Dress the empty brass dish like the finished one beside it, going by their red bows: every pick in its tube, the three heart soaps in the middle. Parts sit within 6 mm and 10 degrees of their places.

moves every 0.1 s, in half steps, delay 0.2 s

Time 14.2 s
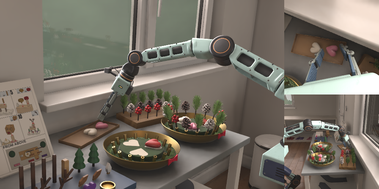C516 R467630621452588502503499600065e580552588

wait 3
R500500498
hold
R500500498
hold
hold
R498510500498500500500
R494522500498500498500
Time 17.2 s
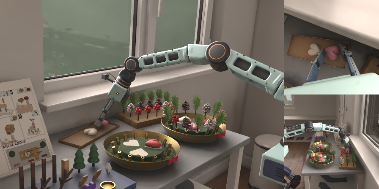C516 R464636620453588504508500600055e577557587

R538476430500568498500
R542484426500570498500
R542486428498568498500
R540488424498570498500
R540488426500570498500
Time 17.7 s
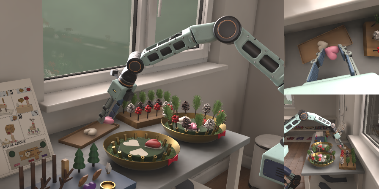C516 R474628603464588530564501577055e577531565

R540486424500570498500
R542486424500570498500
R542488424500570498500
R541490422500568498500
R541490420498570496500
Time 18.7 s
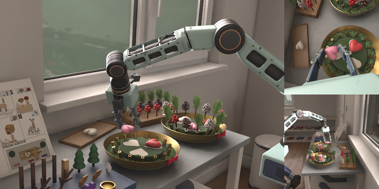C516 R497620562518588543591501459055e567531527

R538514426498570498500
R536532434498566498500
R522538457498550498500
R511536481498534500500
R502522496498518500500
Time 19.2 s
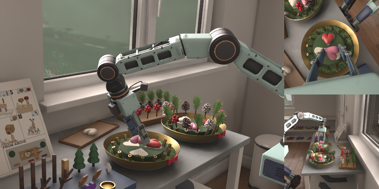C516 R507623543540588524550500414055e563538523

R500506500500506500500
hold
hold
R500500500
hold
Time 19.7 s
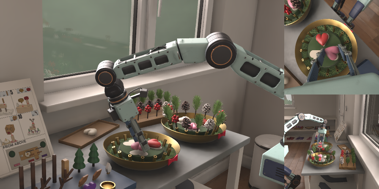C516 R507627542543588519540500408055e561542524

hold
R500502496
R502506492
R502510492
R500512496
R498510500
R500506500500500500510
hold
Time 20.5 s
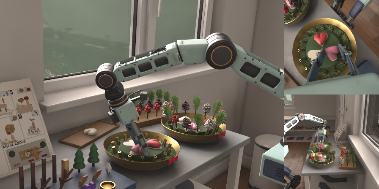C516 R508629540543588519540500408055e561542523

R500500500
hold
hold
hold
R496484500500498500500
R490466499500492500500
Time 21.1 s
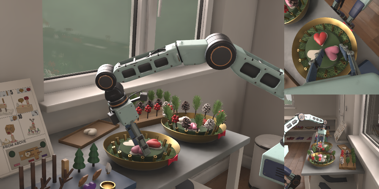C516 R507630541543588519540500408065e561543523

R479460513500470500500
R470464528500446500500
R466476542500434500500
R465488552500432500500
R463498558500430500500
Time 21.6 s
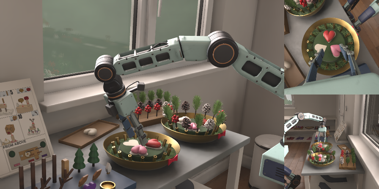C516 R502621545536589530564500423065e562541522

R463500558500432500500
R463500558500432502500
R461500558500430502500
R461500556500430502500
R463500554500432500500
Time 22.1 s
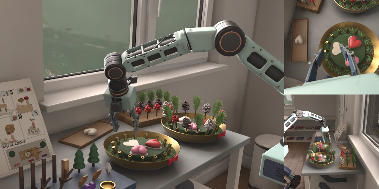C516 R492621560511589545598500478065e567532524

R463500556500432502500
R463500554500434502500
R463500556500432502500
R463500556500430502500
R465500554500432502500
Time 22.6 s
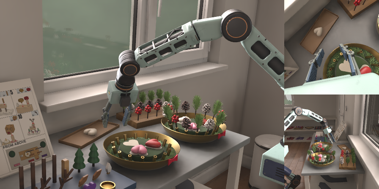C516 R481621577478589541588500547065e575523537

R463502556500432500500
R465504554500432500500
R463504556500432502500
R463508554500432502500
R461516552500430502500
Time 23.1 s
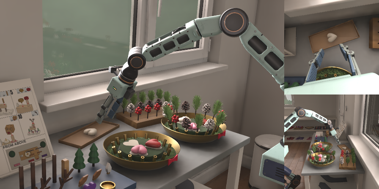C516 R471622592458588520542500591065e579526562

R465528544498432502500
R470536536500436502500
R479538521500448502500
R488530507500464502500
R494516502502482502500
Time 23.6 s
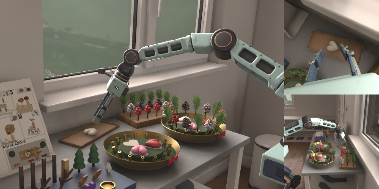C516 R463628602454588494488500599065e579545583

hold
R500500498500500500500
hold
hold
hold
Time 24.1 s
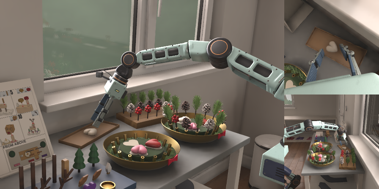C516 R462631602454588489476500597065e577554586

R496510498
R494522496
R492534494
R490536493502500500500
R492534496
R494526498
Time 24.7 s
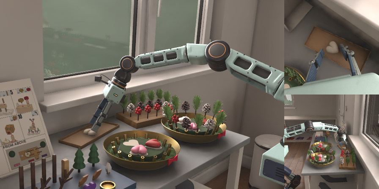C516 R460637601454588489476500597065e575558585

R496512500
hold
R500500500
R500500500500500500485
R500500500
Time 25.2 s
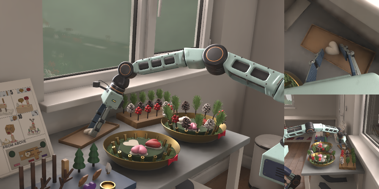C516 R459641601454588489476500597065e574560585

hold
hold
hold
hold
R500482500500500500497
R502462496500506500497
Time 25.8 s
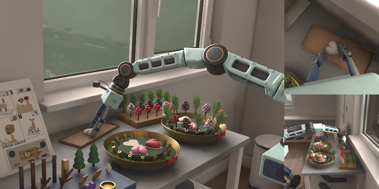C516 R459641601454588489476500597052e574560585

R515448481500526500500e522428493
R530444462500548498500
R547452445500560498500
R558466433500564500500
R566478432498566498500
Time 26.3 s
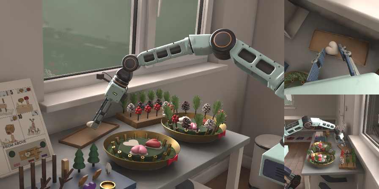C516 R465629593453588504507499600052e579537577

R568480430498568498500
R566480428500568498500
R566478426500568496500
R566478428500570496500
R566482428500570498500
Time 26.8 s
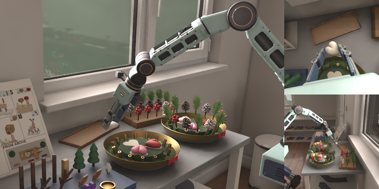C516 R481623576462588528560500580052e582518549

R566498428500568498500
R564518432500566496500
R543532452500554496500
R521538475500538496500e469530480
R508530492500520498500
